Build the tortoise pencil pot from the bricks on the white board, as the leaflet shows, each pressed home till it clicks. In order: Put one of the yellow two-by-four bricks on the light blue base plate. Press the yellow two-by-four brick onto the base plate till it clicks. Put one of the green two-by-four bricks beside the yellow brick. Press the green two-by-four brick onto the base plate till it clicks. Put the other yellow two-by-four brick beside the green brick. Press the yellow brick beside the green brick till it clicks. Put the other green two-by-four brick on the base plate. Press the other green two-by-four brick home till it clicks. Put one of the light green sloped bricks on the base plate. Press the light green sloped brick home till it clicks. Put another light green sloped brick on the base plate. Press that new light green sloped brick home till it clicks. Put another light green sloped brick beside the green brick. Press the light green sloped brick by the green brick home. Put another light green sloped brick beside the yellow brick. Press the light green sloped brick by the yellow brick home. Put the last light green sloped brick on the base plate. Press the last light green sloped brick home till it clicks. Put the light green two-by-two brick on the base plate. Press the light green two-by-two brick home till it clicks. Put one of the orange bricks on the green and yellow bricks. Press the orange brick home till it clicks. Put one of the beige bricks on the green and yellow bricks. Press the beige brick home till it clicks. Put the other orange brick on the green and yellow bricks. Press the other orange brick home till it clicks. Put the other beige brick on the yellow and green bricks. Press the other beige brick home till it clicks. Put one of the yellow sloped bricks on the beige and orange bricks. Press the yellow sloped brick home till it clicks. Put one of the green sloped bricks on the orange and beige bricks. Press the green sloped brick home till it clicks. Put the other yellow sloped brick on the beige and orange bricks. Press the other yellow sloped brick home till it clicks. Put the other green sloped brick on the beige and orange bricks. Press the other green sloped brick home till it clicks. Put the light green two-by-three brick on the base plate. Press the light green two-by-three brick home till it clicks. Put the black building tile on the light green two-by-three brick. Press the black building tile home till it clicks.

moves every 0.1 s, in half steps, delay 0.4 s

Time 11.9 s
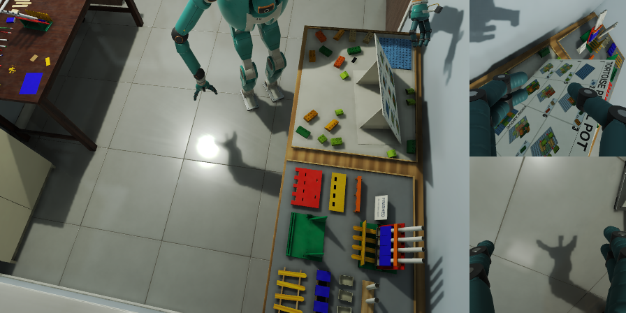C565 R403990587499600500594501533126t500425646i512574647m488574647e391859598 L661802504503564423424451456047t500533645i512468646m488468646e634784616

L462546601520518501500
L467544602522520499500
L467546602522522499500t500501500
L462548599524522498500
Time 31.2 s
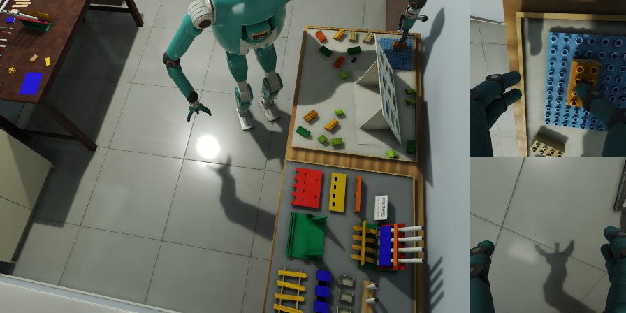C565 R394990547499600500595501532126t500425646i512574647m488574647e383859557 L681868576503599510479510403064t500542645i512460647m488460646e627776613

L497506507
L497506509t500498500
hold
Lt500498500
hold
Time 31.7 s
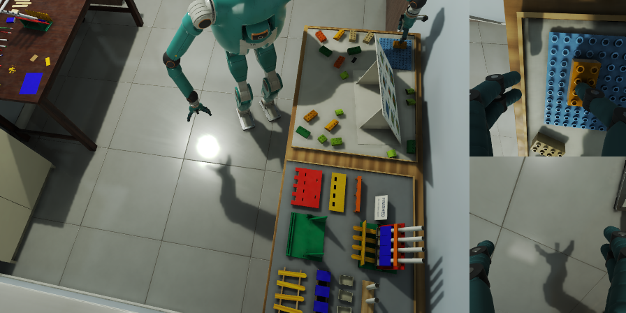C565 R394990547499600500595501532126t500425646i512574647m488574647e383859557 L681868576503600509480510403065t500542646i512460647m488460646e627776613

hold
L498496502t500497500
L498488502
L501488494
L502496488t500501500
L501506490
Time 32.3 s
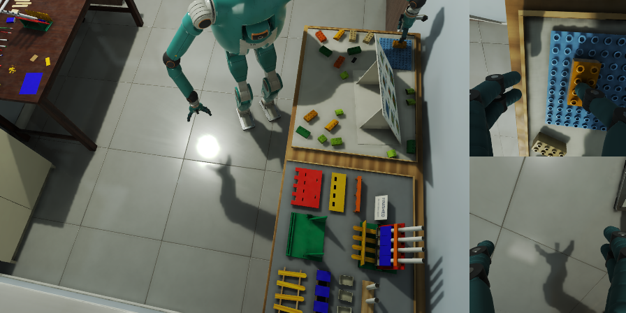C565 R394990547499600500595501532126t500425646i512574647m488574647e383859557 L680868577503600510480510403065t500542646i512460647m488460646e627775613

L499514496
L500522500
L500530500
L500536500
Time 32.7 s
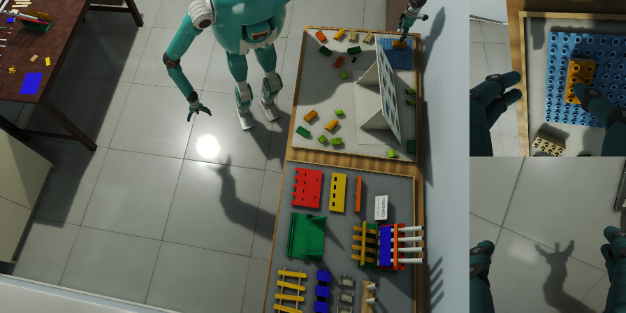C565 R394990547499600500595501532126t500425646i512574647m488574647e383859557 L680866576502599510479511403062t500540646i512460647m488460646e627775613

L500540502
L500540502t500503501
L501540504t500504502
L501538508t500505502
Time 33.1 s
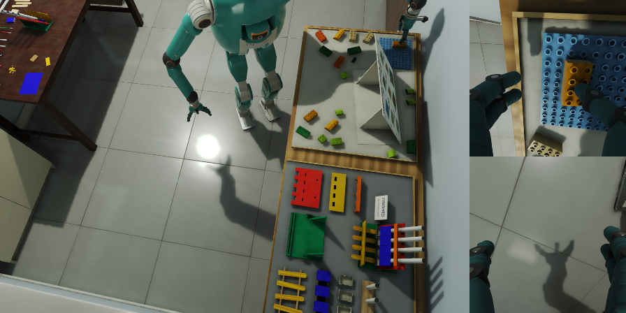C565 R394990547499600500595501532126t500425646i512574647m488574647e383859557 L680868575503600509479509403063t500540645i512460647m488460646e627776612

L502538512t500507503
hold
Lt500507504
L501538508t500507503
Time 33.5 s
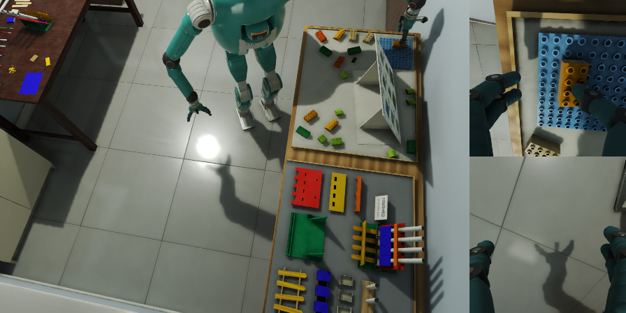C565 R394991547499600500595500532126t500425646i512574647m488574647e383859557 L680868574503600506479506402060t500537643i512460647m488460646e627777612

Lt500507503
L501536506t500507503
L501514506t500507503
L501492506t500507503
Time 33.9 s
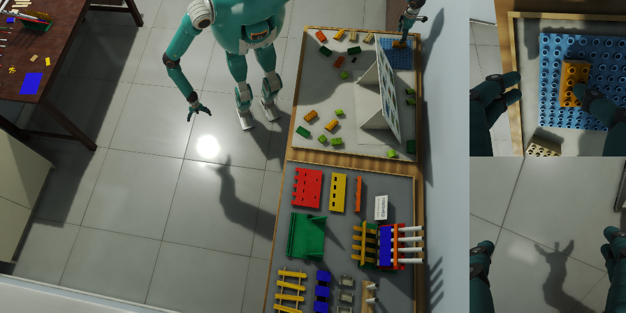C565 R394991547500600500595500532126t500425646i512574647m488574647e383859557 L680868574503600505479506402062t500539644i512460647m488460646e627776613

L499490508
L498494510t500501500
L499502510t500496498
L501510504t500495498
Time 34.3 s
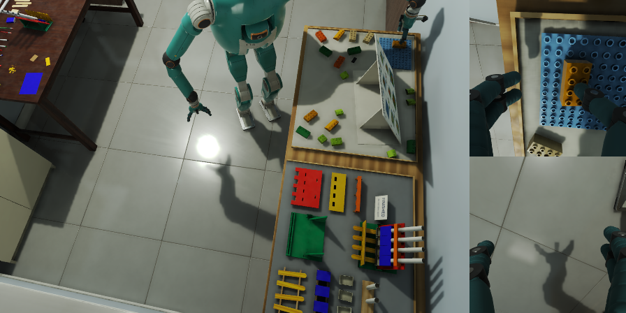C565 R394991547499600500595501532126t500425646i512574647m488574647e383859557 L680868575503600506479507402064t500542646i512460647m488460646e627776613

L502522500t500496498
L500528498
L500530500
L500536502
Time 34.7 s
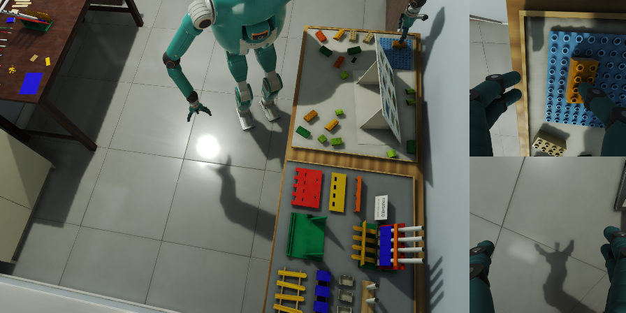C565 R394990546499600500595501532126t500425646i512574647m488574647e382859557 L680867577502599510479510403068t500545647i512460647m488460646e627775613

L500534500
Lt500504502
L501530504
L501530508t500507503
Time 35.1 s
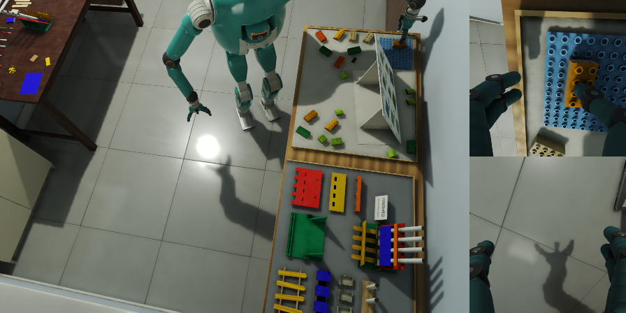C565 R394990547499600500595501532126t500425646i512574647m488574647e383859557 L680869576503600509479509403062t500539644i512460647m488460646e627776613

hold
L501530508t500508503
Lt500508503
hold
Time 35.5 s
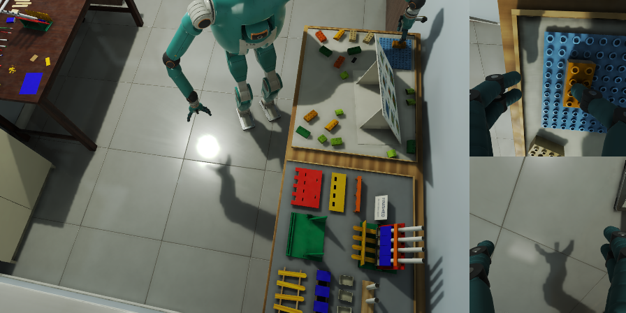C565 R394991547499600500595500532126t500425646i512574647m488574647e383859557 L680869576503600507479507402059t500537644i512460647m488460646e627776613

L501528504t500499502i500504500m500504500
L501512504t500496500i500510500m500510500
L501494504i500505500m500506500
L499474504t500495500i500505500m500505500
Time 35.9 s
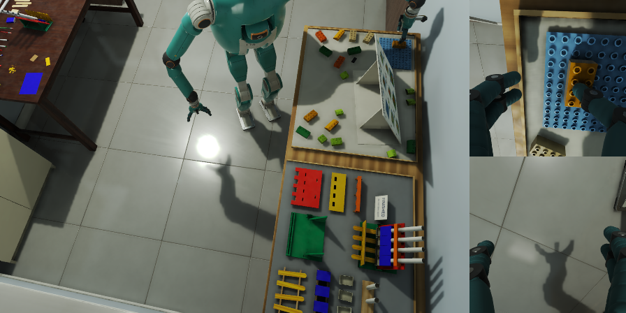C565 R394991547499600500595500532126t500425646i512574647m488574647e383859557 L680869576502600507479507402062t500539645i512460647m488460646e627776613

L496456501t500495500i500504500m500504500
L488452498502498500500t500495500
L475460496500496500500t500496499i500504499
L446468488498490500500t500486497i500511498m500510498
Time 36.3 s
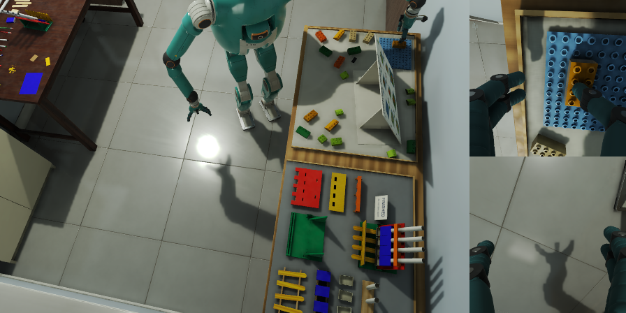C565 R394990547499600500595501532126t500425646i512574647m488574647e383859557 L680869577502600509479509403054t500538646i512467647m488467646e627776613

L416476480496486501500t500496499i500503499m500503499
L397486477496482503500t500501501i500498501m500499501
L394496477494478503500i500495501
L393506475494478501500t500504501m500497501
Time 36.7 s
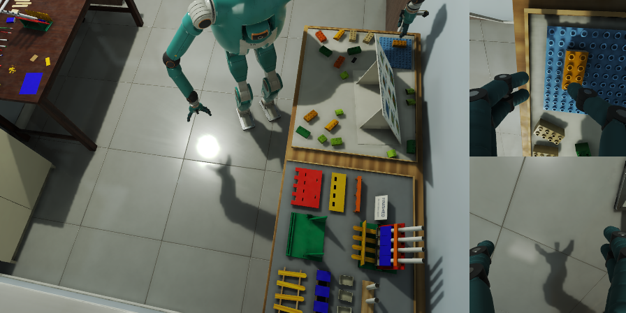C565 R394990546499600500595501532126t500425646i512574647m488574647e383859557 L678859576502599510481510402045t500532645i512470647m488470646e625770615

L393512475494478501500e482476515
L393516475492478501500
L397520477492478501500
L408522481496482503500
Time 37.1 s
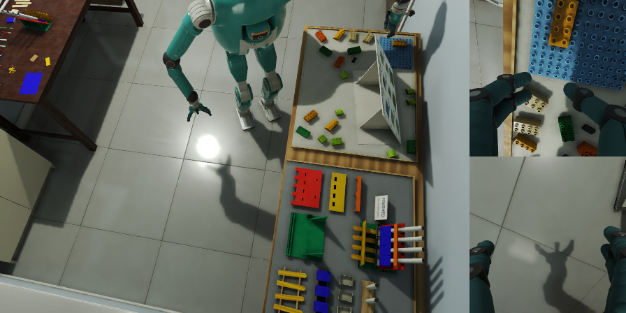C565 R394990547499600500595501532126t500425646i512574647m488574647e383859557 L658856572501600507493507400040t500529645i512472646m488472647e619759620

L423526483496488503500
L445526486498492500500
L466522491498494500500
L483512496
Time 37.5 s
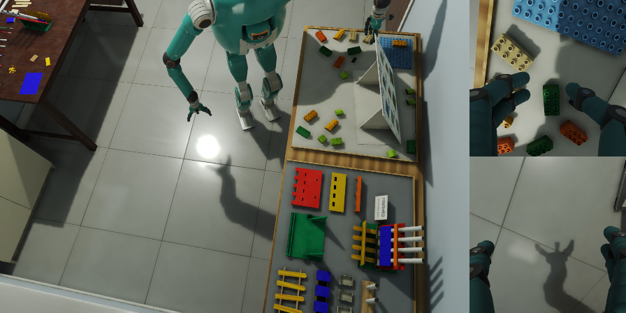C565 R394990546499600500595501532126t500425646i512574647m488574647e383859557 L635859567501600502509502400042t500530645i512471646m488471647e615754622

hold
hold
hold
L500516500
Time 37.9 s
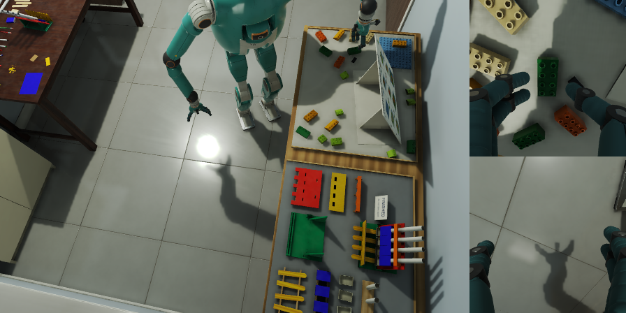C565 R394990547499600500595501532126t500425646i512574647m488574647e383859557 L622863564501600500516500401042t500530645i512471646m488471647e617756620

L500532500500498500500
L500540500
L500540500
L500534500
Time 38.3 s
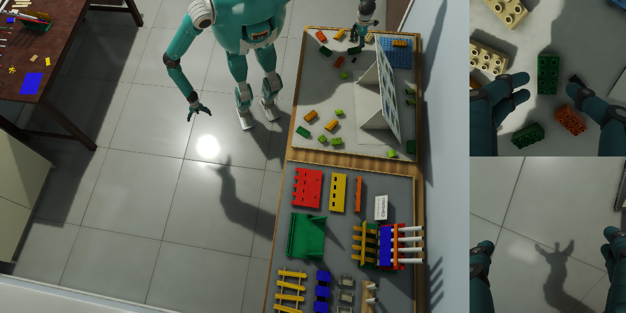C565 R394990547499600500595501532126t500425646i512574647m488574647e383859557 L621864564500600500517500401042t500530645i512471646m488471647e617756620

L500524500
hold
hold
hold
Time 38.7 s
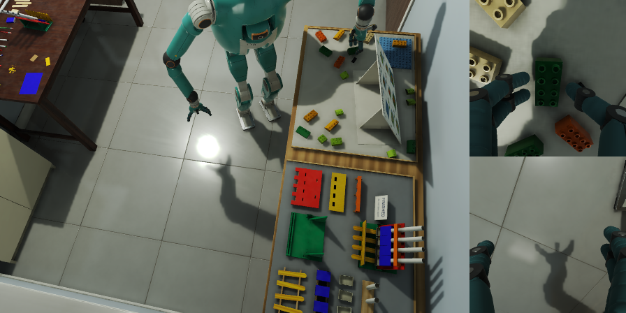C565 R394990547499600500595501532126t500425646i512574647m488574647e383859557 L621873564500600500518500402042t500530645i512471646m488471647e620761618

L500500500
Lt500496500i500504500m500504500
Lt500495500i500505500m500505500
Lt500495500m500505500
Lt500495500i500505500m500505500
Lt500495500i500505500m500505500
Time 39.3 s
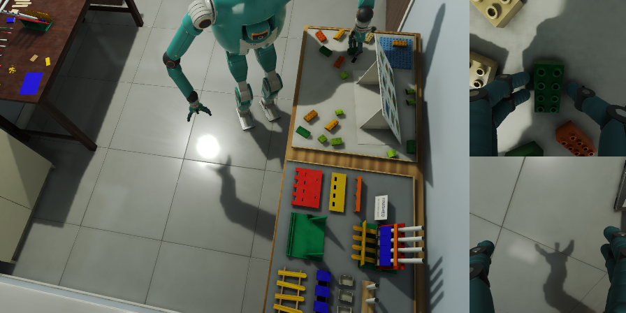C565 R394990547499600500595501532126t500425646i512574647m488574647e383859557 L621875564500600500518500402042t500530645i512471646m488471647e621763617

Lt500495500i500505500m500505500
Lt500499500i500501500m500501500
Lt500488496i500509497m500509497
Lt500476490i500518494m500519493
